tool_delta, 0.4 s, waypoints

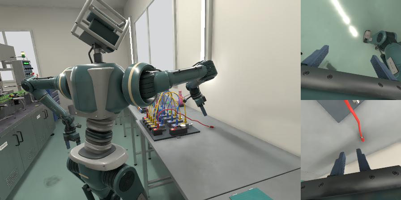R 345 353 1047, 40 91 -6, 14 0 99, 29. L -554 542 1006, 1 100 -1, 87 -2 -50, 110. Base. Camera 1332, -1 22 97, 100 6 0

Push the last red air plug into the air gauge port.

R500499500500501501500 L500501499502500500500 B505499513
